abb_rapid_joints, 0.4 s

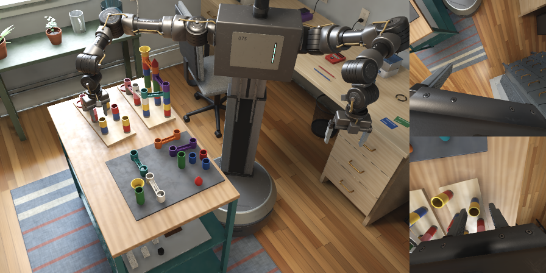R joints 68 95 -86 91 -72 1 -137, 272 -689 173, 0 0 -100, 69 -73 0, 50. L joints 129 32 -128 91 -75 32 142, 539 329 420, 1 0 -100, 0 100 0, 110. Torso joints 858. Base. Camera 1524 -93 1368, -70 -6 -71, -11 99 3
T_ROB_R: MoveAbsJ [67.9,94.7,-86.3,90.7,-72.4,1.3,-137.1], vmax, fine, tool0;
T_ROB_R: g_MoveTo 49.8;
T_ROB_L: MoveAbsJ [129.4,32.4,-128.4,91.1,-75.0,32.2,141.6], vmax, fine, tool0;
T_ROB_L: g_MoveTo 110.0;
Set_torso [857.6];
Set_base [0.0,0.0,0.0];

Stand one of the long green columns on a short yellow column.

T_ROB_R: MoveAbsJ [70.1,82.6,-81.1,91.5,-79.8,-2.7,-125.1], vmax, fine, tool0;
Set_base [0.2,0.0,0.0];
